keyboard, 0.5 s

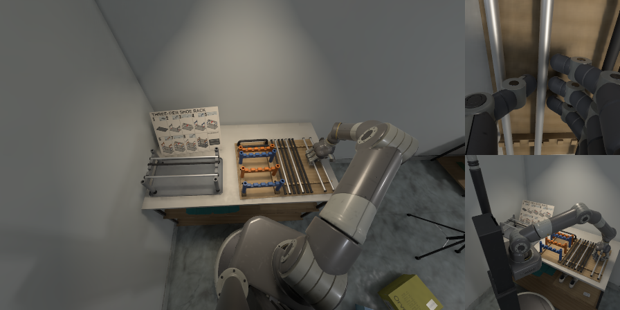R 537 873 539, -7 100 0, -99 -7 -8, 14, tips 0 -20 176, 30 18 178, 0 18 178, -30 17 178. Base. Head 24 57. Camera 912, 0 83 55, 100 0 0

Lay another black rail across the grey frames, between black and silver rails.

> a6 r25 j1 z2 thumb 0 -1 0 index 0 1 0 middle 0 1 0 ring 0 1 0
